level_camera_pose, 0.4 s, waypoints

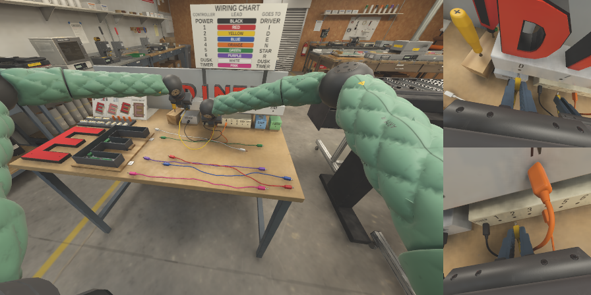R -43 458 803, 9 77 64, 99 0 -14, 12. L -203 359 826, 8 77 64, 99 0 -13, 12. Base. Head 8 38. Camera 1371, 0 63 78, 100 0 0
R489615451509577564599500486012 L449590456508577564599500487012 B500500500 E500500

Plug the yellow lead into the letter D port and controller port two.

R490615452510576564599500485000 L449590458508577564599500487000 E503500
